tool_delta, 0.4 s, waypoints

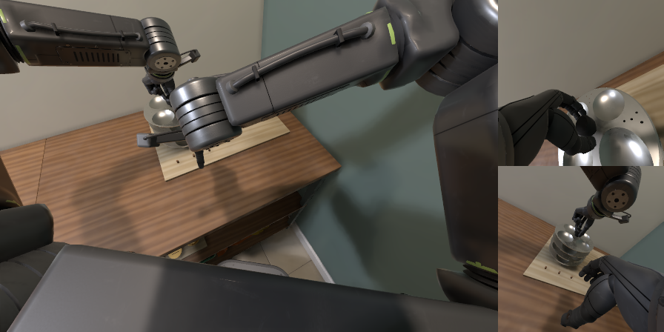R -110 318 253, -17 98 -4, -19 0 98, 64, tips 12 1 105, 18 77 105, 3 77 105, -11 78 102, -23 77 91. L -239 342 472, 0 100 0, 72 0 -70, 36, tips 13 -15 104, 20 -63 105, 6 -63 105, -9 -34 55, -18 -33 50. Base. Camera 501, 0 83 55, 100 0 0

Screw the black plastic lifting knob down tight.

R500500500500500501501t500500500m500500500r500500500l500502499 L500500500500500501476t502478495i499514498m499512497r500500498l500500498 B500500500
